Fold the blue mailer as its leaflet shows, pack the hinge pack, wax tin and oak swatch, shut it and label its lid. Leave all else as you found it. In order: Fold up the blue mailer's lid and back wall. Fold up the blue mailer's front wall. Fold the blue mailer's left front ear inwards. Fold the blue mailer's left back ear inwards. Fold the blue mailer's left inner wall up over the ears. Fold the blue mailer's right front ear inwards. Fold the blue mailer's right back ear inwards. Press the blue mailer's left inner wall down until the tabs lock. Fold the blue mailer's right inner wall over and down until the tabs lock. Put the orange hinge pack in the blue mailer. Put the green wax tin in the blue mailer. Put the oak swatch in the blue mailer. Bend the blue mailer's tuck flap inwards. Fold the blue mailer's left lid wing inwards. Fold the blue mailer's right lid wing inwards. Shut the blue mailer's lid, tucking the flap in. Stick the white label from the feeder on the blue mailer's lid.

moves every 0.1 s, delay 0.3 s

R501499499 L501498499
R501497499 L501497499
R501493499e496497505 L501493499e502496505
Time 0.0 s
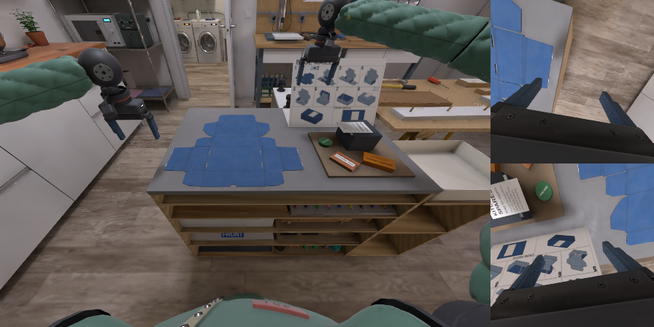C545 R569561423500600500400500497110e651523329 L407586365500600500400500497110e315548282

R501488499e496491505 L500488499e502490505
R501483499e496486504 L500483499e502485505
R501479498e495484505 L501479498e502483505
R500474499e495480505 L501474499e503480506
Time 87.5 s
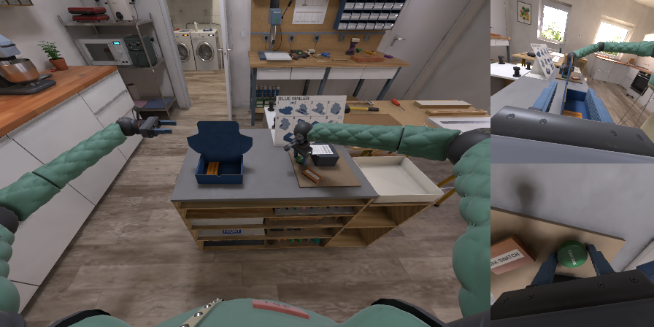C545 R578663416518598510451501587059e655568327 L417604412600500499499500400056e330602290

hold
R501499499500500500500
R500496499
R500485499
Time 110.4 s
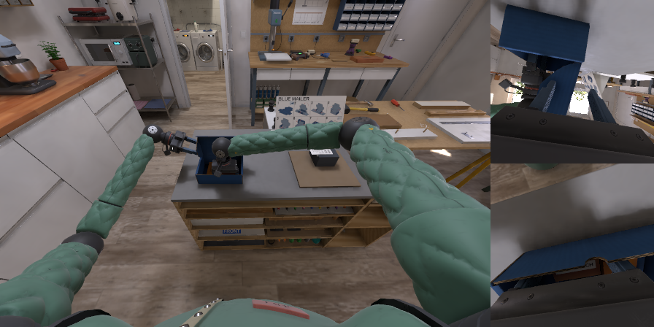C545 R475666383500600500400500500098e595578360 L443635410590543502500495600052e364645291

L516498505500500500468
L509498505
L504499503
hold
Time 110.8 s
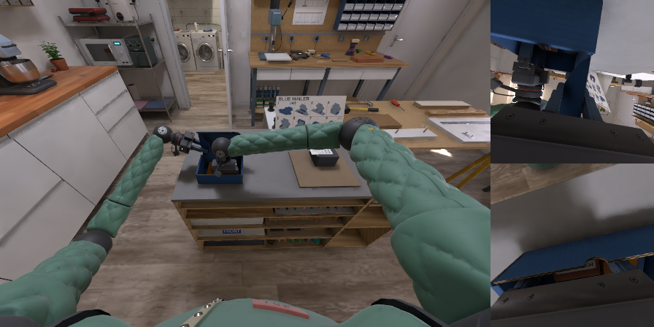C545 R475666383500600500400500500098e595578360 L453635410591542502500495600023e369648293

L503499500
hold
hold
hold
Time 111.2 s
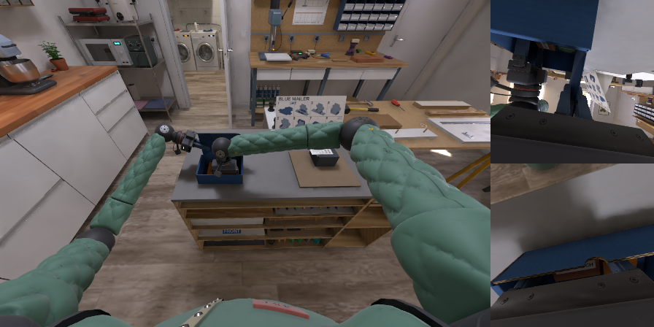C545 R475666383500600500400500500098e595578360 L454635412591542501501495600008e370647295

R501488500501500500500 L502499499
R501467500502500500500 L500499499
R501449501503500500500
R503445500504501501468e508471502 L499499498
R512454501503505506500e524482495
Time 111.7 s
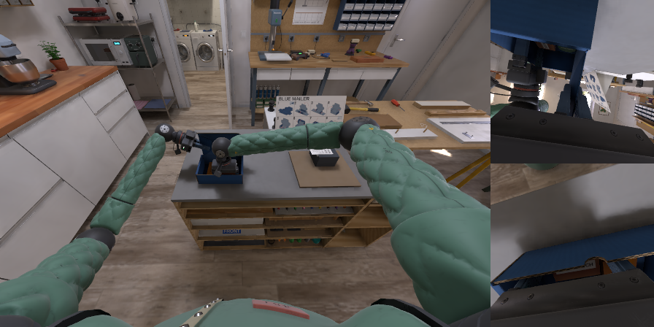C545 R476664383500600500400500500098e596577360 L454635412591542501501496600008e371647295

R525465502500510512500e543495486
R540479502497515518500
R548488503495518523500
R550492503494520525500
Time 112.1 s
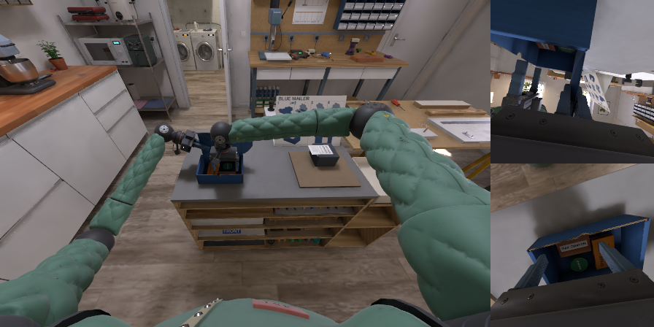C545 R477644383497600505400497503098e602566360 L454635411591542502500495600008e371647294

R551491504493521525500
R547490505492520524500
R542491508492519523500e551517452
R535492514489518522500
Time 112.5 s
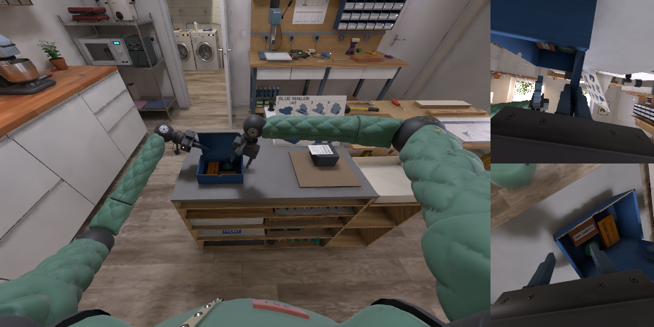C546 R496637385467594504410468529066e633572344 L453635411591542501501496600008e370647294

R525493521484517520500
R515494529480516518500
R506494533478515517500
R501494535477514516500
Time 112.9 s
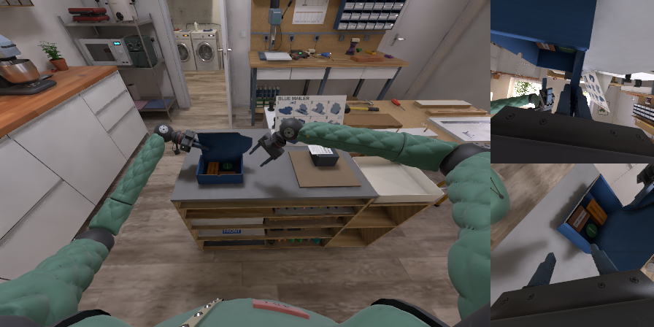C545 R513633389438579506438447558066e656579323 L453634411591542502500496600008e369647294

R500495536477513516500
R500494538476513517500
R499493538476513516500
R499493539476513516500e476522513
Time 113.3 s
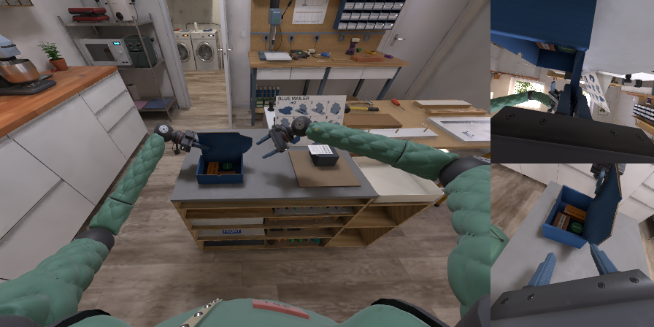C545 R518631403421561499467458585066e656587320 L453634412591542501501496600008e369647294

R496494535478512515500
R478495521488508509500
R461496503499503503500
R464497488503501500500
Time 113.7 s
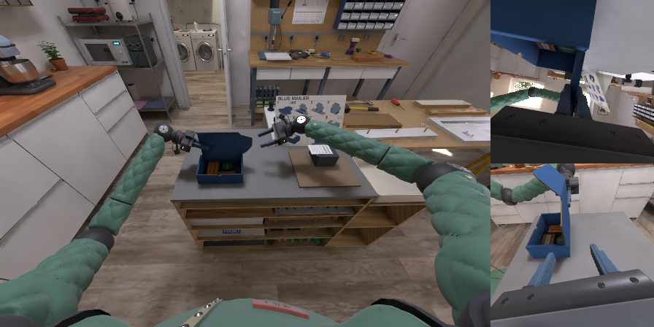C545 R518628420408539497492488599066e649596324 L453634411591542501501496600008e369647294

R476498479
R488499473502500500500
R490500469
R486500472e501501498 L501499500500498500500
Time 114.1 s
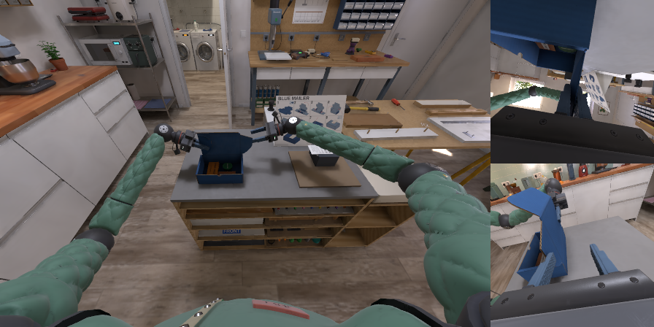C546 R506627424405531501500497600066e642601328 L453634411591542501501496600008e369647294

R480500476500500500497
R474499483
R470499489500499500483
R469499494
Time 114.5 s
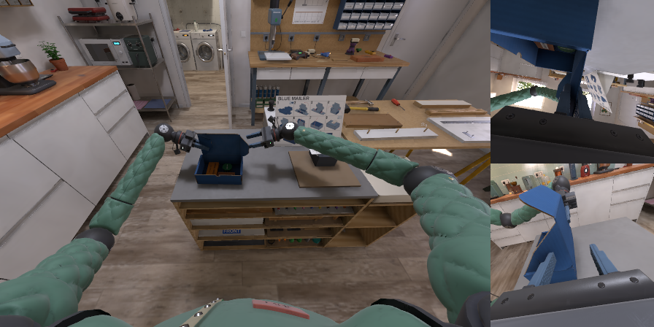C545 R500628413405531502500496600065e644601325 L453635411591542500502495600009e369647294

R472499499500500500484
R477499502
R484498504501500500467
R492498504
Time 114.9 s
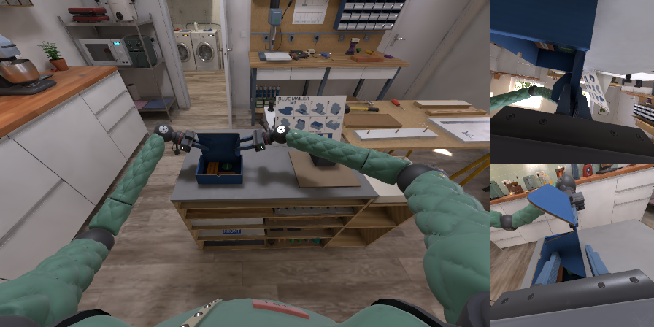C545 R489628408405531501500496600049e640601329 L453635411591542501500496600008e369647294

R496498501500500500500
R497498500
hold
hold
